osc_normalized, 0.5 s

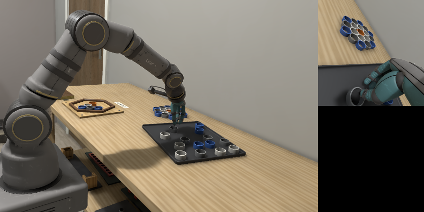R 574 26 41, 0 0 -100, 93 38 0, 11, tips 12 27 105, 18 51 106, 3 51 105. Base. Camera -71 -665 374, 60 75 -28, 79 -60 10

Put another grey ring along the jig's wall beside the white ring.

[-0.008, 0.010, -0.034, 0.000, 0.000, 0.000, 0.72, 0.000, 0.000, 0.000, 0.000, 0.000, 0.000, 0.000, 0.000, 0.000, 0.000, 0.000, 0.000]
